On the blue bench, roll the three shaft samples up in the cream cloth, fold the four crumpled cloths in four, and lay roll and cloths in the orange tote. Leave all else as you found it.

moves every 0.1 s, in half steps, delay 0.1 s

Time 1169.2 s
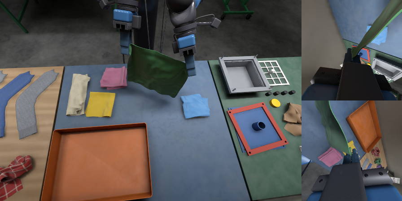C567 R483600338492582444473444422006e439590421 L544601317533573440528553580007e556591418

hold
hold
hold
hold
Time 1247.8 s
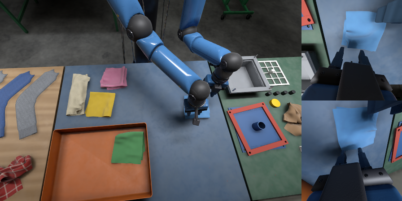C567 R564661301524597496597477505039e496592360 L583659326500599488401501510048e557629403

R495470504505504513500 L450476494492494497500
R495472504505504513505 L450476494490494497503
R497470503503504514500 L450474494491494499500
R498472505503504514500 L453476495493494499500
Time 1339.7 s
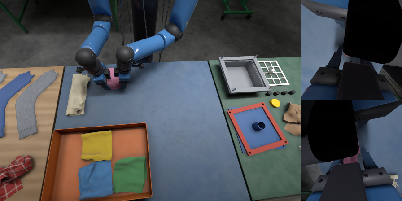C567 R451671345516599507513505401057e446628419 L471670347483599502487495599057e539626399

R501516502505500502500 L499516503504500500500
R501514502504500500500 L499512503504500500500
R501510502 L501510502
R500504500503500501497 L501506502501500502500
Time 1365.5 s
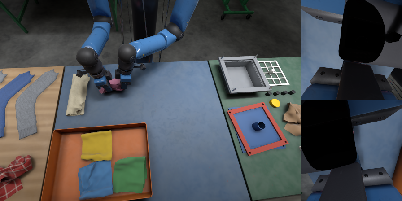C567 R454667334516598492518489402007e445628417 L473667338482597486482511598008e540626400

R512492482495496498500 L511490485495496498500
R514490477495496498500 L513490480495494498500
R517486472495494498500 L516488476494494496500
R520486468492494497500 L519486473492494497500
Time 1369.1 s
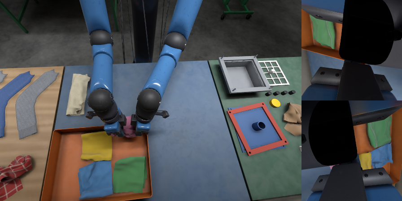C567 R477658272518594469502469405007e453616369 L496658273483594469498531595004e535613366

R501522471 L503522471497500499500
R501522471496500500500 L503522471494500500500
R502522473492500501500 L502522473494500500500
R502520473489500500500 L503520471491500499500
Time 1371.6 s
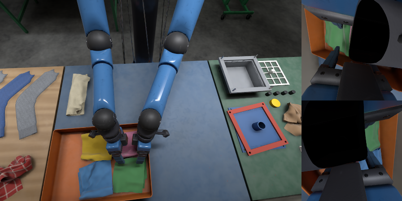C567 R478666253518588456502455411074e455608357 L497665252484588455498545589074e532603353

hold
hold
hold
R499492503 L499494503502500499500
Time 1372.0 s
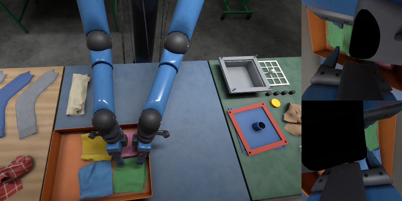C567 R478666252518588456502455411074e455607356 L497665252484588455498546589074e533603353

R500484506503500501500 L500488506504500500500
R498476512506500500500 L500478511504500500500
R498468516509500501500 L500472515506500500500
R490468519510498503500 L499470518508498499500
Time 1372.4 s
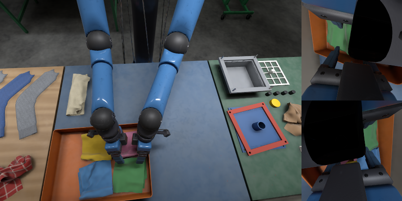C567 R478661254518590459502458409074e455608357 L497661254484589458498542591074e533603354

R486468519510498503500 L499470518511496500500
R480472519512496502500 L501470519513496499500
R479472517512496502500 L501470519512494497500
R478472515512496502500 L500472522512494497500
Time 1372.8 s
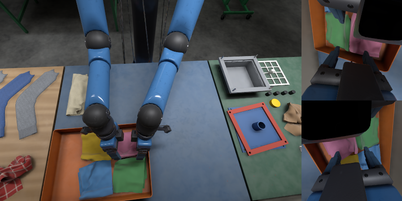C567 R474655258517593466505465407074e454608357 L497655257485592464496536593074e532603354

R479474517510496503500 L500474522512494497500
R482478514508496503500 L500478517510494498500
R489486511507498501500 L500486511506496500500
R495492504504498500500 L500494506
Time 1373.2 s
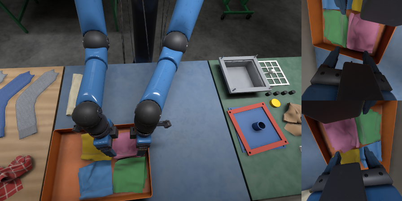C567 R470650261516595473508471405074e452607356 L497650261488595470492529595074e531602353

L501498502
hold
hold
R501500502502500499494 L496498501502500499494
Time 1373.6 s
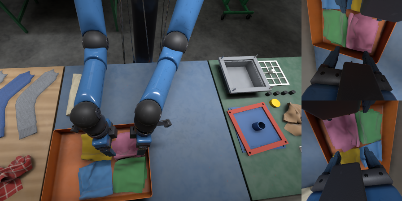C567 R470650261516595474509472404074e452606355 L497649262488595471492528596074e531602353

R499502503506500498478 L493494503504500500478
R498502501509500496500 L489490504507500501500
R497504499511500496463 L488488507509500501463
R498504501512498493500 L486488508509500501500
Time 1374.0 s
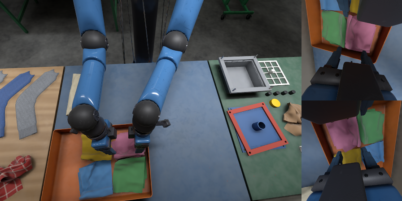C567 R470650261518596479508477403055e452605353 L495648263488596475492524597056e531601352

R498502501514498492473 L484488509509500501473
R498502501515500494500 L483486507509500501500
R498502501513500495485 L484488509511500500485
R499504503515498494500 L483488507511500500500
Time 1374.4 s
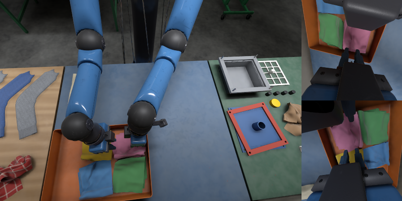C567 R469651261523597489508487401014e450600348 L492645264488598482491517598015e529597349

R497504503515498494493 L484488509509500501493
R498500501510500494500 L487490505507500501500
R498500501505500496500 L491494506
L496494501503500501500
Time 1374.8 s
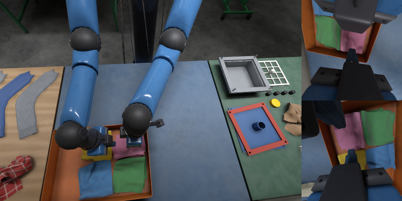C567 R469652262528596498508496400000e449594343 L489643265487598488491511599000e526593347

hold
hold
L501502502
hold
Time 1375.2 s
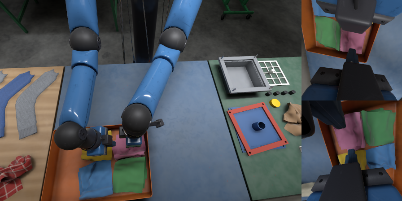C567 R469652262528596498508496400000e449593342 L489643266487598489491510599000e526592346

R500508500e501506497 L500508500e501510502
R501524502e501522497 L500524500e500526500
R501540502e501534497 L501540502e500538500
R500550500e501536497 L500550500e501542502
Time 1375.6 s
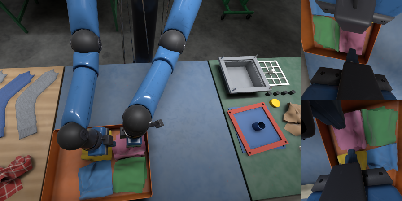C567 R469656262528596499509496400000e449595342 L489647266487598489491510599000e526595346

R499544498500500500500e501536497 L500546500e500540500
R500538500e499538498 L500538500e500540500
R500536500e500538500 L500534500e500540500
R501538502e500540500 L500536500e500540500
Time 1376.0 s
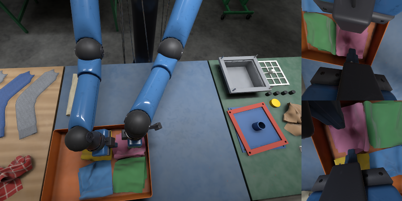C567 R469667262528596499509496400000e449606342 L489658266487598489491510599000e526606346

R501528502e500540500 L500528500e499540498
R500514500e500528500 L500512500e499526498
R500502500
hold
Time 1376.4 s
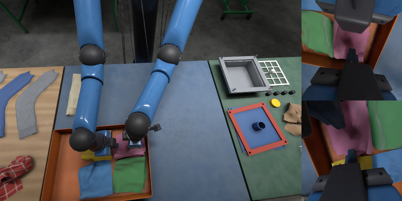C567 R469671261528596499509496400000e449612342 L489662265487598489491510599000e526612346

hold
hold
R499508503502500499500
R497516503503500501500
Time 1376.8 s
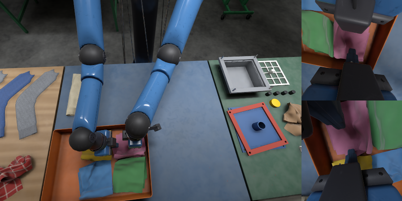C567 R469671262528596499509496400000e449612342 L489662266487598489491510599000e526611346

R497516503503500501500
R498510505
R500504504
R499504503
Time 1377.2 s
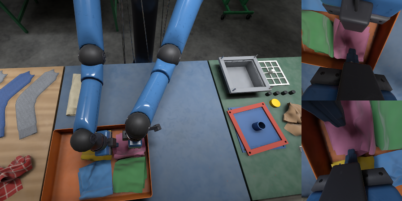C567 R468673262527596500509498400000e449611342 L489662266487598489491510599000e526611346

hold
hold
R499504503
R500504506
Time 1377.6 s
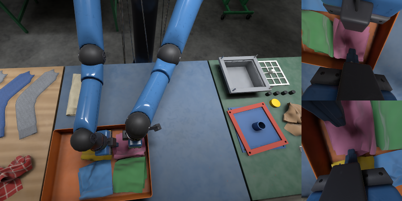C567 R468674263527596500509498400000e449612342 L489662266487598489491510599000e526611346

R499504509
R501504513
R500504515
R500504517
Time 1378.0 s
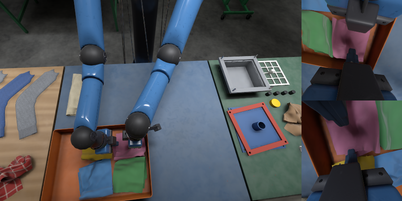C567 R468674265527596500509497400000e449615345 L489662266487598489491510599000e526611346

R500504515
R501504514
R501504514
R501504514
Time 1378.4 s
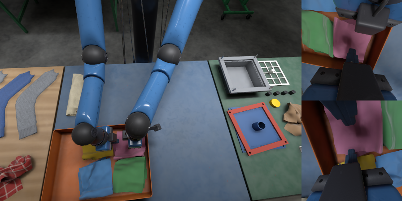C567 R468674267527596500509497400000e449617347 L489662266487598489491510599000e526611346

R503504512
R501504508
hold
R501502504
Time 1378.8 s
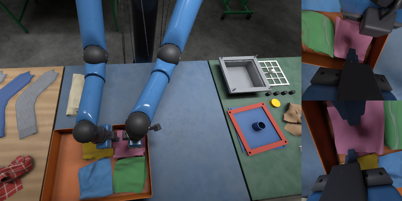C567 R469674269527596500509497400000e449619349 L489662266487598489491510599000e526611346

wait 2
L500500500
R500502500
R500496500
R500486500500500500510
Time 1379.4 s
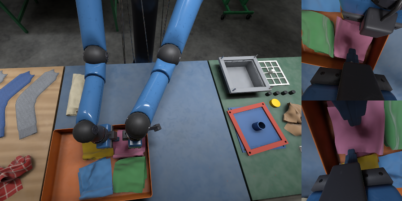C567 R469674269527596500509498400000e449619349 L489662266487598489491510599000e526611346

R499472496496500501508
R496460495494500502518
R494456496493500503500
R491458495491500506521
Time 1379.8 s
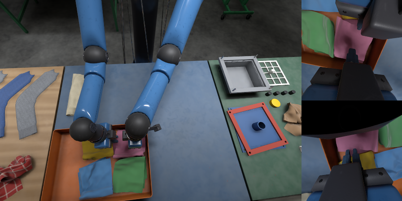C567 R468667268526596497509495400010e449620349 L489662266487598489491510599000e526611346

R489460494492500507500
R487458494492500507523
R484458493491502510500
R481460495491502510512
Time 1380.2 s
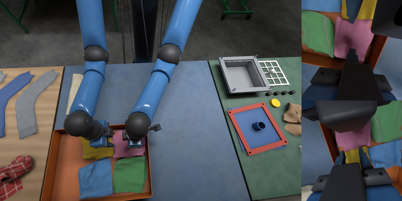C567 R465658267521597491509489401043e449620350 L489662266487598489491510599000e526611346

R479460496493502509500
R480464497493502509505
R483472496495500509500
R488482498496500506500
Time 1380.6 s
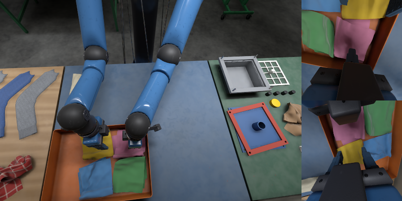C567 R461650266514598485508484402060e449620350 L489662266487598489491510599000e526611346

R495488498
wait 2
R501500502
L500498500500500500510
R497500503500504500500 L501494502497500499506
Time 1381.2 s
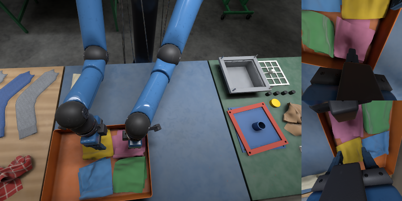C567 R460648266512598483509482402060e449620349 L489662266487598489491510599000e526611346

R492500507497508499503 L499488503496500500510
R486498512497514499500 L499480503494500500500
R481498516497520497506 L499472503493500499519
R475500523495526498500 L503464507490500497500
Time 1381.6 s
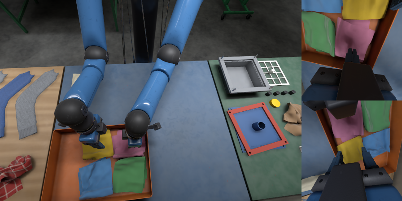C567 R458648267511598482503481402060e448622351 L489659266487598486491513599002e526613348

R468500528492532497508 L506458510487500499520
R467498530492534497500 L513460516487502499500
R469498530494534496504 L520468522488502498507
R468500528494534496500 L526478526488502498500
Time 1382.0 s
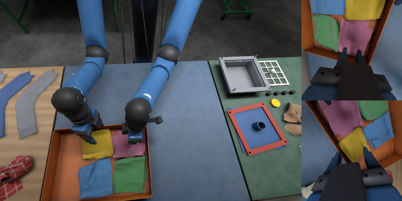C567 R452648273509596474480476405069e446628359 L490651268488597477492522597031e527618352

R466500529493534499503 L531484529488502498507
R465500531493534499500 L532488530490502497500
R465500531494534496503 L534490532492502497506
R464500534495534493500 L534492532490500497500
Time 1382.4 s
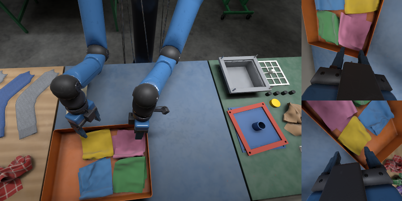C567 R445648279503594467455472415076e444634367 L496647274489594469494531595045e531626359

R461502537495534493503 L532492532490502497506
R459506542496532491500 L532492532492502497500
R458506545497532488503 L533492530492502497504
R457506548499532487500 L535494529490502497500
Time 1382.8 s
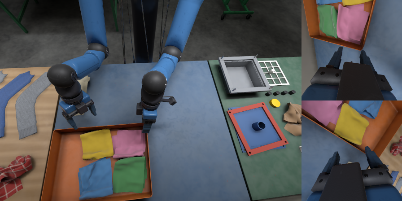C567 R436648287500593463434472430082e442638375 L504645281490592462496537593057e535632367

R455508550499532487503 L535496529491502499500
R455508550499532487500 L535496529493502499500
R455506548499532487503 L535498529493500499504
R455508548499532487500 L537500528493500499500
